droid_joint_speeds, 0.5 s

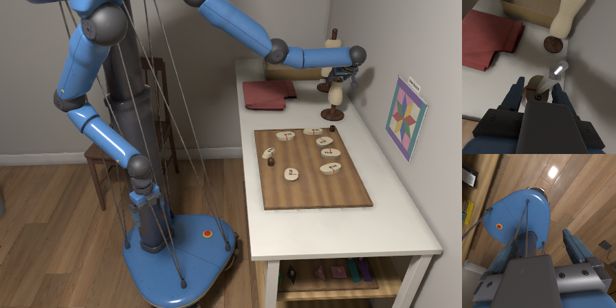R joints 1 -48 108 0 -60 14, 92 -216 732, 0 0 -100, -27 -96 0, 94. L joints 32 45 46 -45 -91 91, 500 669 996, -39 59 -70, 83 56 1, 58. Torso joints 753. Base. Camera 835 -899 1683, -40 71 -58, 88 48 -3

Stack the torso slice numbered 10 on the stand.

[0.07, 0.00, 0.00, 0.00, 0.00, -0.07, 0.00, -0.12, -0.10, 0.27, -0.01, -0.14, -0.10, 0.38, 0.000, 0.000, 0.000, 0.000]
